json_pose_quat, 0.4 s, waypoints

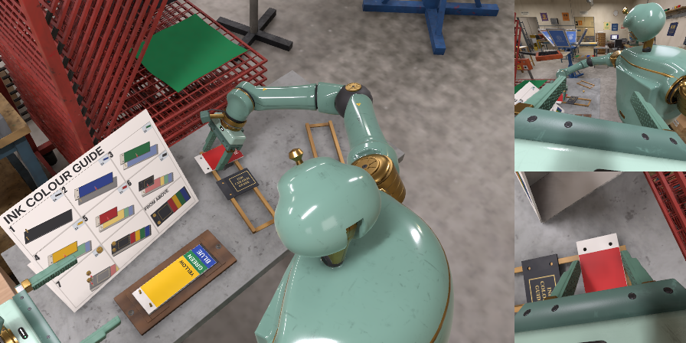R 538 -364 26, 27 42 -87, 85 -53 0, 69. L 387 228 439, -35 -93 -7, -90 36 -23, 110. Base. Camera 8 410 1201, 27 -53 -80, -89 -45 0
{"right": {"position": [0.538, -0.364, 0.026], "rotation": [0.124, -0.844, -0.470, -0.227], "gripper": 0.069}, "left": {"position": [0.387, 0.228, 0.439], "rotation": [0.512, 0.343, -0.646, 0.451], "gripper": 0.110}, "base": [0.000, 0.000, 0.000]}

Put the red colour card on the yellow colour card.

{"right": {"position": [0.513, -0.344, 0.071], "rotation": [0.124, -0.841, -0.476, -0.227], "gripper": 0.059}}
